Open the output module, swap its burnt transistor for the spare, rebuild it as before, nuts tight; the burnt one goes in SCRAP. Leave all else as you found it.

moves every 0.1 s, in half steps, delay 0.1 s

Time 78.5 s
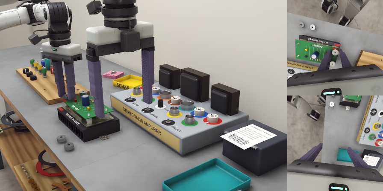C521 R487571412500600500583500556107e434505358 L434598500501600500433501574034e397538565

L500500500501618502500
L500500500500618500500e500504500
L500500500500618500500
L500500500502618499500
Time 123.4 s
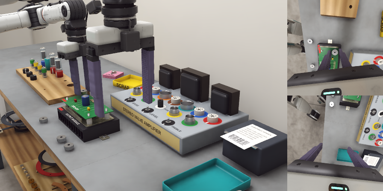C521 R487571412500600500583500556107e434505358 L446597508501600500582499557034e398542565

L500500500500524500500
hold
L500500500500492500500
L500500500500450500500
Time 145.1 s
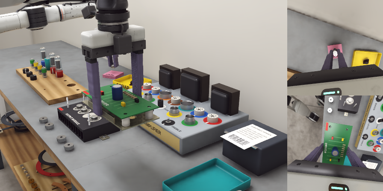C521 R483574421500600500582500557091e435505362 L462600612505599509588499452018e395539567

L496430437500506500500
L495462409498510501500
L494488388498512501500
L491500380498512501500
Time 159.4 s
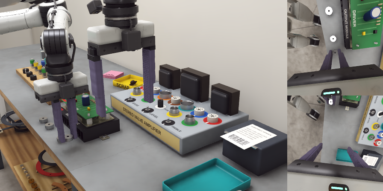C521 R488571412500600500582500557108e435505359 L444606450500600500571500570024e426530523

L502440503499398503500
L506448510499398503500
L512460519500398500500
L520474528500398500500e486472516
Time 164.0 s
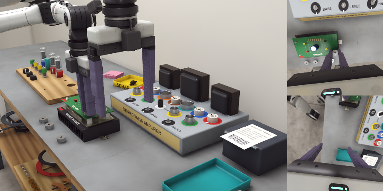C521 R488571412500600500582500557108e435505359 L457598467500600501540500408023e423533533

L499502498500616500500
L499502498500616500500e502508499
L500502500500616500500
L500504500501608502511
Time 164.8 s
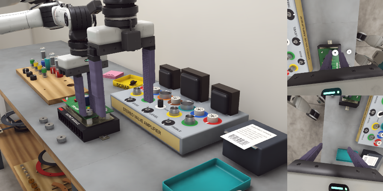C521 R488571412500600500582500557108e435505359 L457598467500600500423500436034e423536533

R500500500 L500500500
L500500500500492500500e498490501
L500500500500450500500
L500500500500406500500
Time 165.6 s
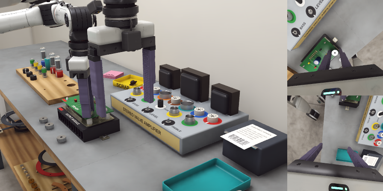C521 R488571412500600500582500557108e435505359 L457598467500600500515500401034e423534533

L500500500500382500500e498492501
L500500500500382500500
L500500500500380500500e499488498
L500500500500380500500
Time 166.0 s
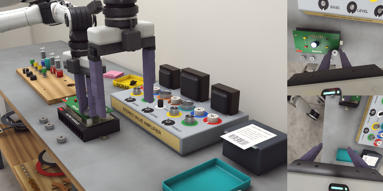C521 R488571412500600500582500557108e435505359 L457598467500600500587500450034e422532533

L500498500500382500500
L500500500500382500500e497484499
L500500500500382500500
L500500500500382500500
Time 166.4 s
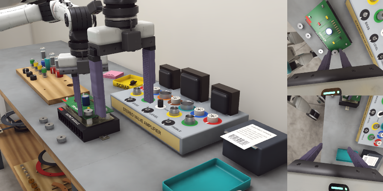C521 R488571412500600500582500557108e435505359 L457598467500600500593500536034e422529533

L500500500500382500500
L500500500500382500500e497486499
L500500500500382500500
L500500500500382500500e498484497
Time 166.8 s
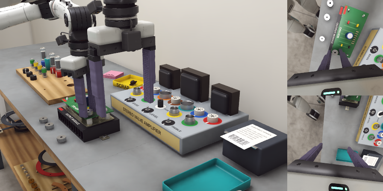C521 R488571412500600500582500557108e435505359 L457598467500600500531499595034e422527533

L500500500500382500500
L500500500498382501500e496482498
L500500500498382501500
L500500500500382500500
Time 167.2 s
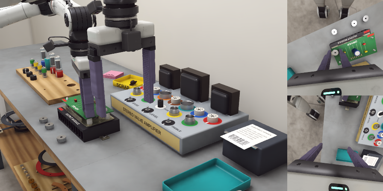C521 R488571412500600500582500557108e435505359 L457598467500600500445500584034e421523532

L500500500500382500500
L500500500500382500500e495480496
L500500500500380500500
L500498500500388500466
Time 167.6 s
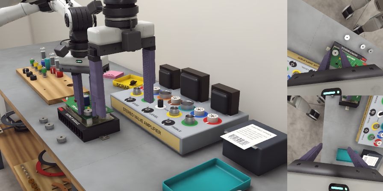C521 R488571412500600500582500557108e435505359 L457598467500600500400500510034e420520531

L500500500500432500500
L500500500500476500500
hold
hold
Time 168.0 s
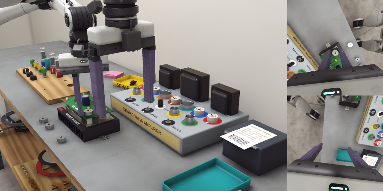C521 R488571412500600500582500557108e435505359 L457598467500600500402500479025e420519531

hold
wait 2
L500500500500550500500e499502503
L500500500500600500500
L500500500500616500500
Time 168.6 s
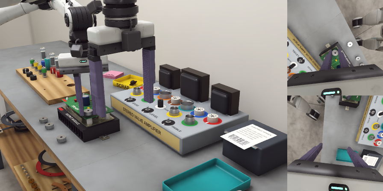C521 R488571412500600500582500557108e435505359 L457598467500600500401500515024e420520531

L501500502500618500500e503516505
L503500501500618500500
L503500501500618500500
L503500501500618500500e502514503
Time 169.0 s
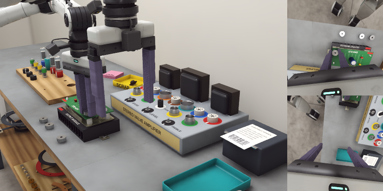C521 R488571412500600500582500557108e435505359 L456598467500600500440500580024e421524532

L502500499500618500500
L502500499500618500500
L502500499500618500500e503512501
L502500499500618500500
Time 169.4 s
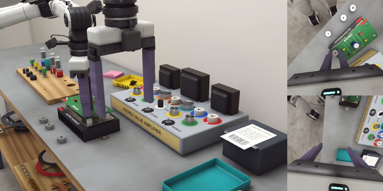C521 R488571412500600500582500557108e435505359 L456598467500600500524500597024e422527533

L502500499500620500500
L502500499500620500500e501508502
L502500499500618500500
L502500499500618500500
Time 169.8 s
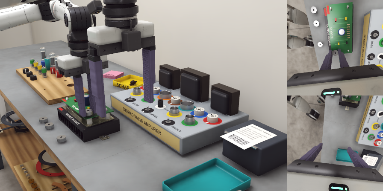C521 R488571412500600500582500557108e435505359 L457598467500600500591500542024e422530533

L501500497500618500500e502508499
L501500497500618500500
L501500497500618500500
L501500497500618500500e502508499
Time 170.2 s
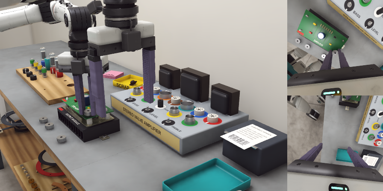C521 R488571412500600500582500557108e435505359 L457598467500600500590500456024e422533534

L501500497500620500500
L499500498500620500500
L499500498500618500500e502508499
L499500498500618500500
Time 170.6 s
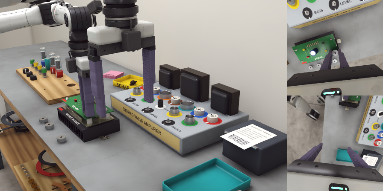C521 R488571412500600500582500557108e435505359 L457598467500600500522500402024e423534534

L499500498500618500500e502504496
L500500500500618500500
L500500500500612500510
L500500500502570499500
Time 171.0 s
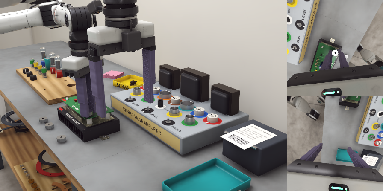C521 R488571412500600500582500557108e435505359 L457598467500600500438500421024e423536534

L500500500502524499500
hold
L500500500500492500500
L500500500500450500500e498490501
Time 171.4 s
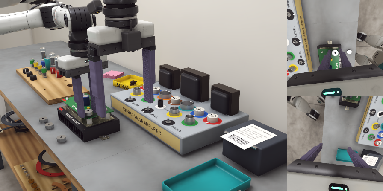C521 R488571412500600500582500557108e435505359 L457598467500600500424500435034e423536533

L500500500500406500500
L500500500500386500500
L500500500500382500500e498492501
L500500500500382500500
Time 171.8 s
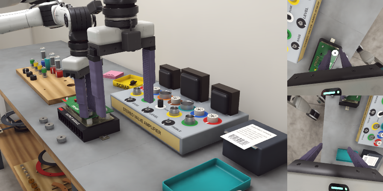C521 R488571412500600500582500557108e435506359 L457598467500600500482500402034e423535533

L500500500500382500500
L500500500500380500500e498490501
L500500500500380500500
L500500500500382500500
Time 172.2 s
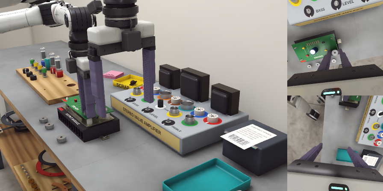C521 R488571412500600500582500557108e435505359 L457598467500600500566500425034e423533533

L500500500500382500500e497488502
L500500500500382500500
L500500500500382500500
L500500500500382500500e499488498
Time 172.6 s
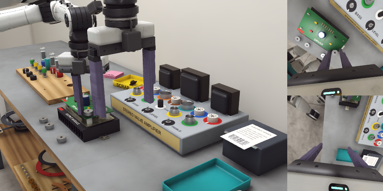C521 R488571412500600500582500557108e435506359 L457598467500600500599500515034e422531533

L500500500500382500500
L500500500500382500500
L500500500500382500500e497486499
L500500500500382500500
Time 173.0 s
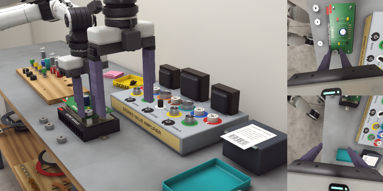C521 R488571412500600500582500557108e435505359 L457598467500600500560500580034e422528533

L499500498500382500500
L500500500500382500500e496482498
L500500500500382500500
L500498500500382500500
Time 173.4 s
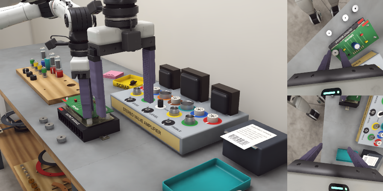C521 R488571412500600500582500557108e435505359 L457598467500600500475500597034e421525532

L500500500500382500500e496484498
L500500500500380500500
L500500500499380498500
L500500500499382498500e494482499
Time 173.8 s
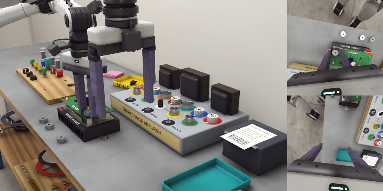C521 R488571412500600500582500557108e435505359 L457598467500600501409500541034e421522532

L498500501500390500465
L500500500500432500500
L500500500500476500500
hold
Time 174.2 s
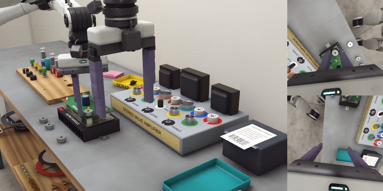C521 R488571412500600500582500557108e435506359 L457598467500600500402500479034e420519531

hold
hold
hold
hold
L500500500500550500500
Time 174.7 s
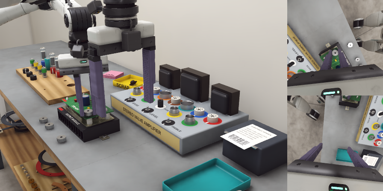C521 R488571412500600500582500557108e435506359 L457598467500600500402500479024e420519531

L500500500500600500500e503514505
L500500500500616500500
L500500500500618500500e504514502
L503500501500618500500
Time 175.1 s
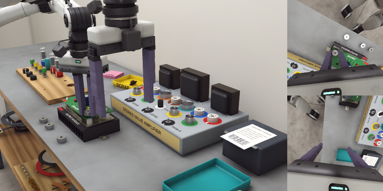C521 R488571412500600500582500557108e435505359 L457598467500600500417500556024e421523532

L502500499500618500500
L503500501500618500500e502514503
L502500499500620500500
L502500499500618500500
